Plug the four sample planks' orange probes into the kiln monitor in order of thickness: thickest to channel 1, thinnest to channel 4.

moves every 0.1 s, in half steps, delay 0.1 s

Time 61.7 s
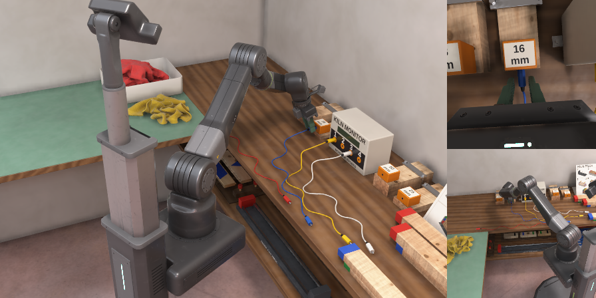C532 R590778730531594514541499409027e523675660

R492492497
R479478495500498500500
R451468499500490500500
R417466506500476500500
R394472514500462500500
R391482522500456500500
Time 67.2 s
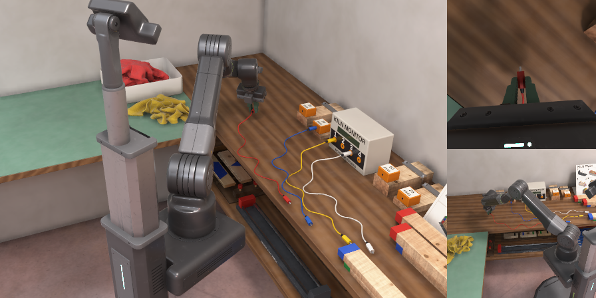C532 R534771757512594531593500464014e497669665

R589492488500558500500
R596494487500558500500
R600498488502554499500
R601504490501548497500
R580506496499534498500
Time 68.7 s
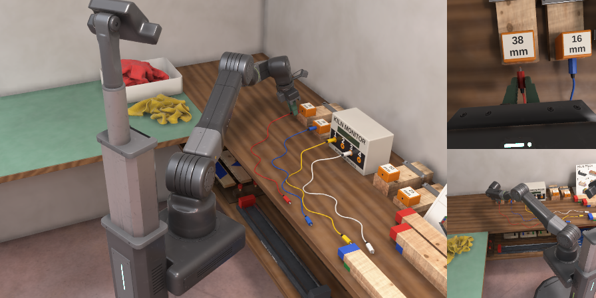C532 R576772754531594513541499409014e514686670

R511496502
R514498503
R519498506
R522498509
R525498510
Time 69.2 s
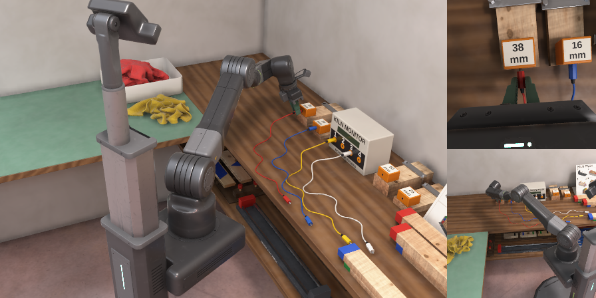C532 R578772755531594513541499409014e515690671

hold
R510498505
R503498501
R497498497
R496498495
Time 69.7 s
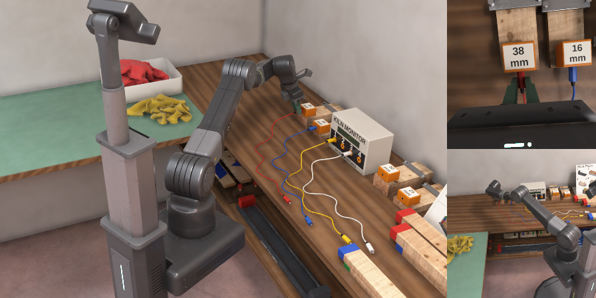C532 R579772756531594513541499409014e516691672

hold
hold
R499498496500500500513
hold
hold
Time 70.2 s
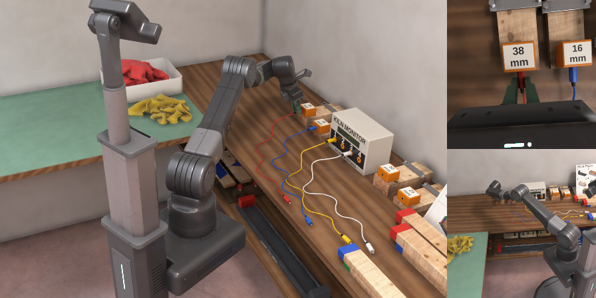C532 R580772756532594514541500409014e516689671

hold
R498494494
R498484484
R496472467500502500500
R501470434500508500500
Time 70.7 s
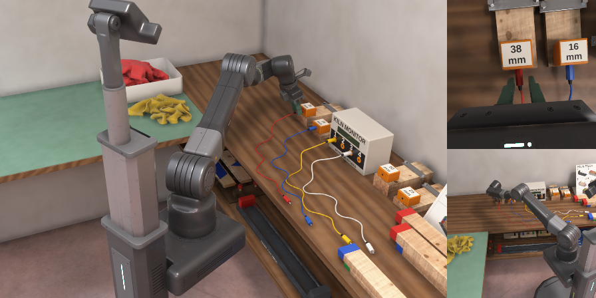C532 R579771754532594514541500409027e515687670

R503474401500514500500
R508480386500518500500
R509490383501522502500
R510498385499524503500
R510498385498526501500
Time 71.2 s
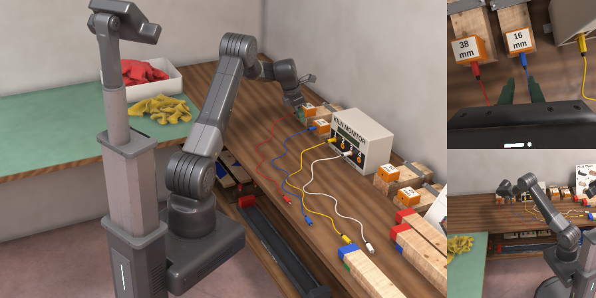C532 R580765726533594510526501403027e515665657

R511500387500528500500
R513502386500530500500
R513504386498530501500
R513504386498530501500
R514504385499532498500
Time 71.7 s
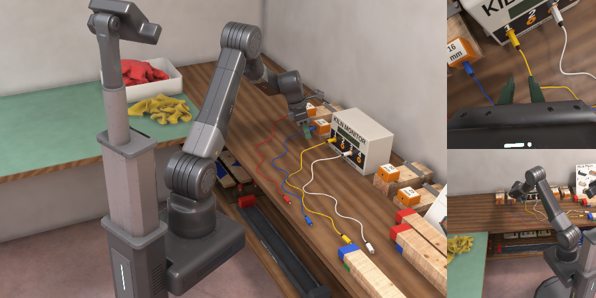C532 R583766695534594500499500400027e517652644

R514506385499534498500
R513506388498534501500
R513506388498534501500
R513506388500534500500
R515508387500534500500
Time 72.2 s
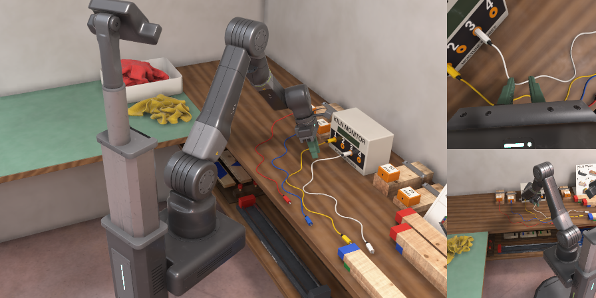C532 R587768663532594489467500406027e520645632

R515508387500534500500
R513508388500534500500
R513508388498532501500
R515508387498532501500
R515508387499532498500
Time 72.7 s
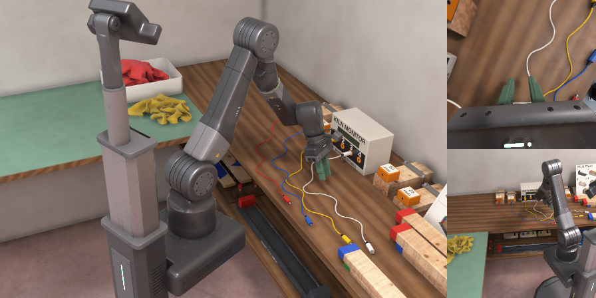C532 R590771635527594480441500419027e527641621

R513508388499530498500
R513510388500528500500
R515510387500526500500
R515508387498524501500
R513508386497524499500
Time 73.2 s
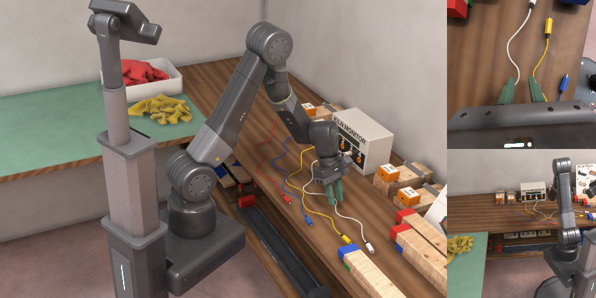C532 R595774601520594473419500441027e535641608

R511508387499522498500
R511506393500518500500
R507504416500512500500
R505502445497508499500
R501500474497504499500
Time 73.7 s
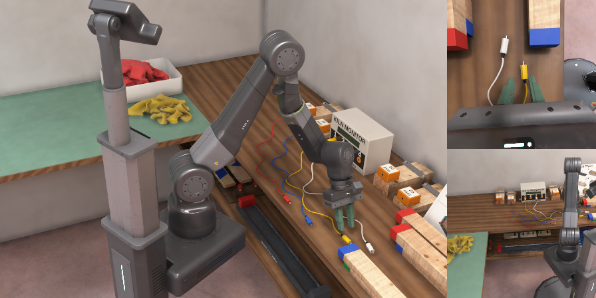C532 R597776574515594470411500455027e542642594

hold
hold
hold
hold
R496498501
R495498504
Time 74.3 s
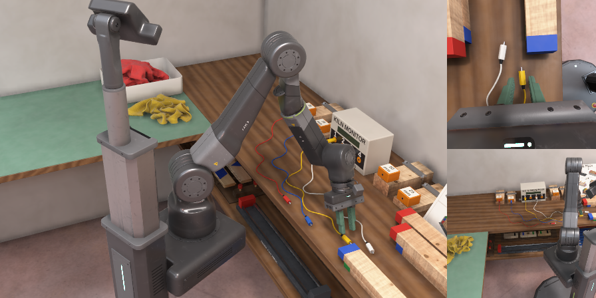C532 R598776572515594469410500456027e543642592

hold
hold
hold
R497516499500498500500
R497532497500496500500
R497536497
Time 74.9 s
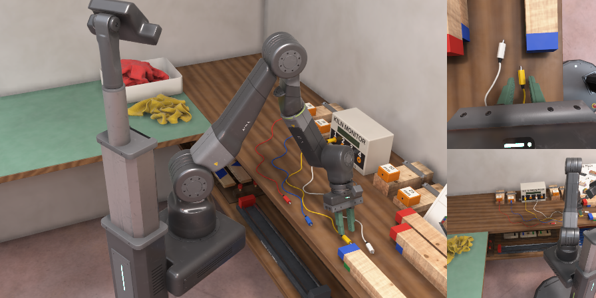C532 R597779572515594469411500455027e544643592

R497530499
R498516501
R498504501502500499473
hold
hold
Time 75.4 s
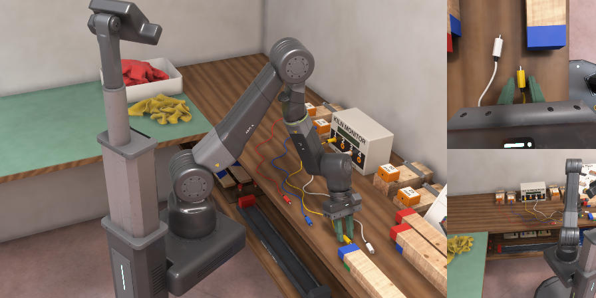C532 R597784572516594470411500454027e549647592

hold
R498496501
R501482508500496500500
R505466519500492500500
R517458545500476500500
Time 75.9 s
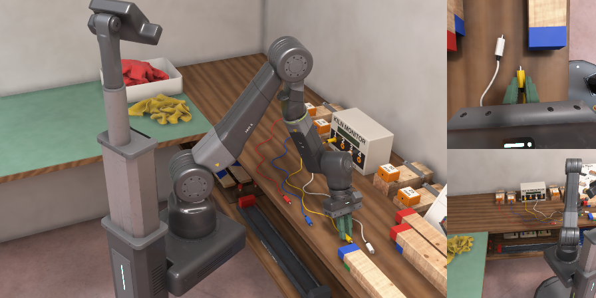C532 R598782573516594470412500453014e548646593

R529458570498458501500
R532464578500450500500
R528474575500446500500
R526480569500444500500
R528482569502444499500
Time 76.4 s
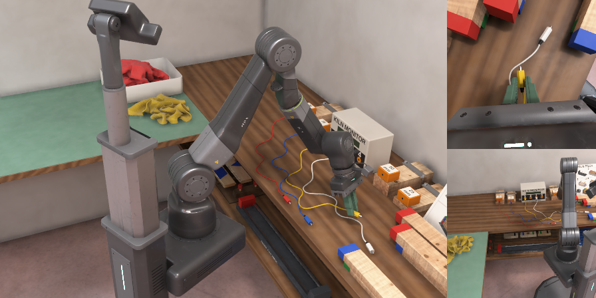C532 R606773592527594479440499420014e540641599

R527484565502444499500
R526486563500444500500
R527488565500444500500
R527490567502444499500
R530490568502444499500
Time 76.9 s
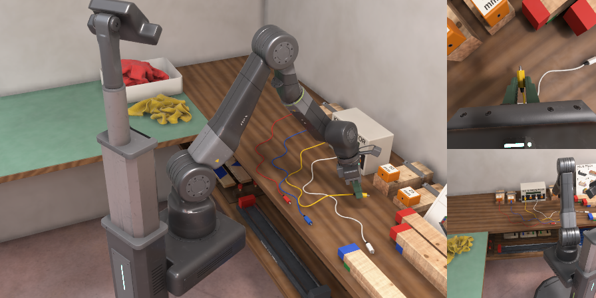C532 R614769610534594496489500401014e538641603

R533490571500444500500
R538494578500446500500
R542498578500452500500
R537502559499466498500
R525506533499482498500
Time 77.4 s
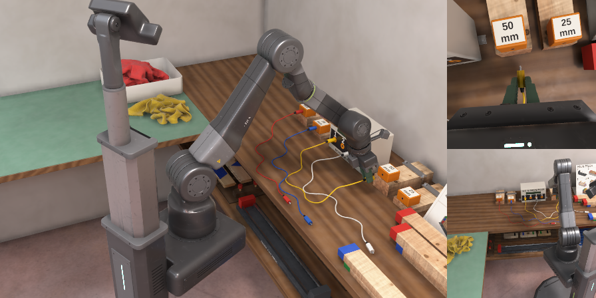C532 R625768630531594512536500407014e542646608

R511504513
hold
hold
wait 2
R499498498
R499498496
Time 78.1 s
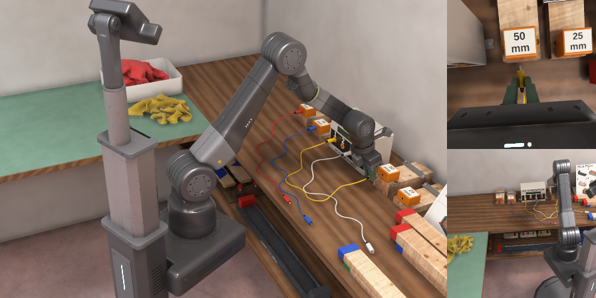C532 R628769633531594514541500409014e545649610

hold
hold
hold
R507498502
R516498503
R515498505
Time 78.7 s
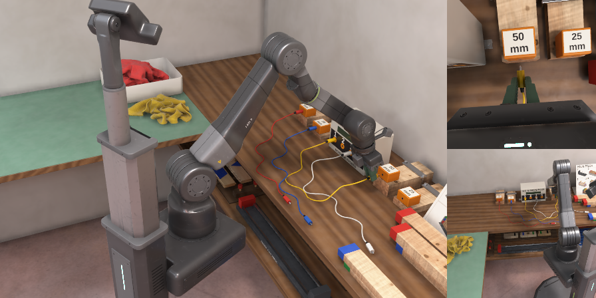C532 R629769633531594514541500409014e546649610

R511498507
R514498508
R515498507
R521498509
R523498510
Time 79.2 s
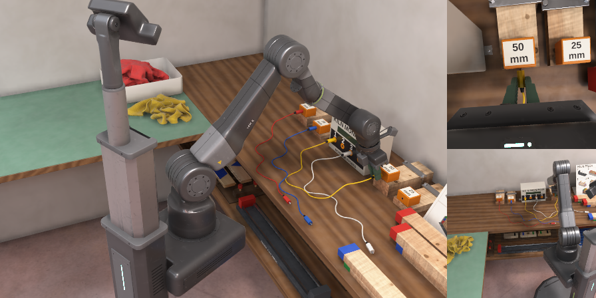C532 R632769634531594513541500409014e548651611

hold
R511498507503500497500
R503498501
R497498499
R495498498
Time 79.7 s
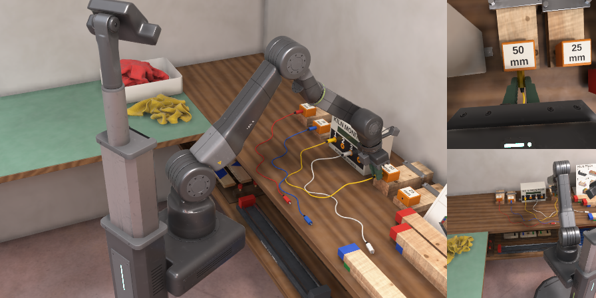C532 R633769634530594514541500409014e548652611

hold
hold
hold
R495498498500500500513
hold
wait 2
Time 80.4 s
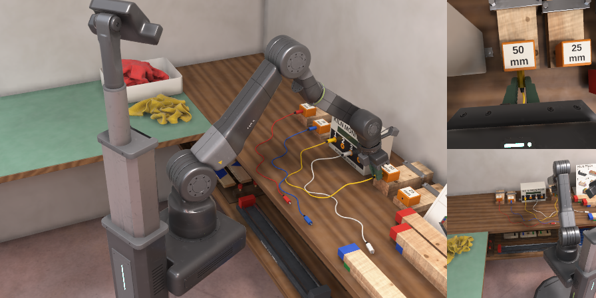C532 R633769634531594515541500409014e548651611

hold
hold
R498496501
R485484495
R466472489500506500500
R433468482499524498500
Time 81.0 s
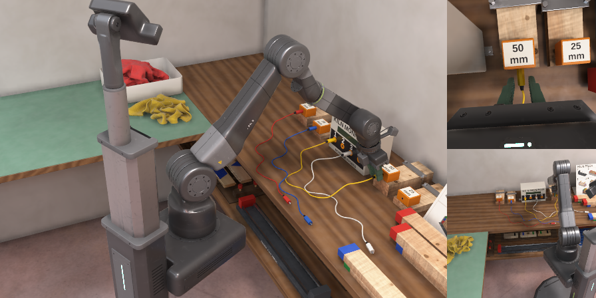C532 R632768634531594514541500409027e547650610

R409476479500540500500
R400486480500550500500
R406500482500556500500
R411510486500558500500
R416512487500558500500
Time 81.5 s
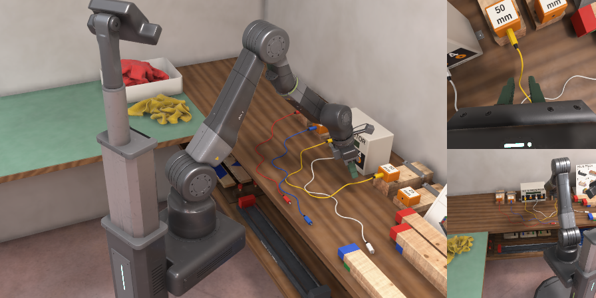C532 R609763629534594502505500400027e531639609

R419514488500558500500
R421516489500560500500
R423520488500560500500
R421522489502558499500
R419524490503558501500
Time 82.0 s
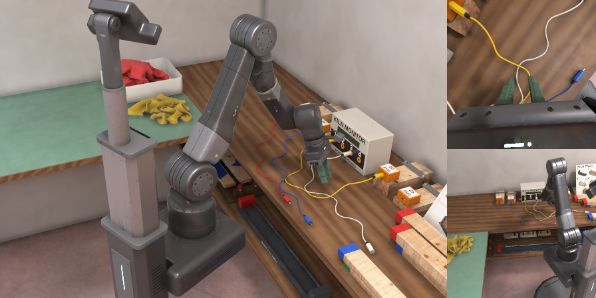C532 R587768626530594483451500413027e524637614

R416524487501558502500
R409524485500556500500
R407522486500552500500
R424516486500538500500
R449510489501522502500
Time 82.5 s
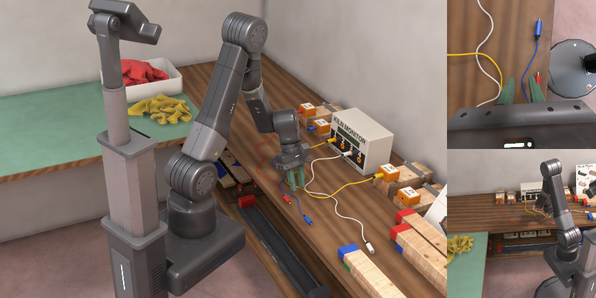C532 R563774623518594470414500450027e518637621

R474506495501510502500
R490502497
hold
hold
hold
hold
